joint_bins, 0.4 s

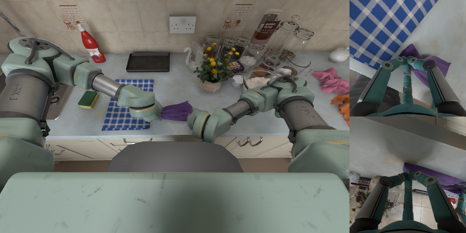R joints 70 25 -106 142 79 -137 91, 388 -95 955, 59 -1 -81, 21 97 14, 0, tips 0 -6 147, 7 5 146, -6 5 146. L joints 88 26 -116 134 -164 99 71, 414 97 952, 41 0 -91, 88 -26 40, 0, tips 0 5 147, 2 -4 146, -9 -7 147. Torso joints 463. Base. Head 0 60. Camera 93 0 1482, 50 0 -87, 0 -100 0

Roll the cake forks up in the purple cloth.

121 126 121 127 119 120 135 0 128 128 128 128 128 128 128 128 128 138 119 107 128 129 111 153 44 128 128 128 128 128 128 128 128 128 129 128 128 128 128 128
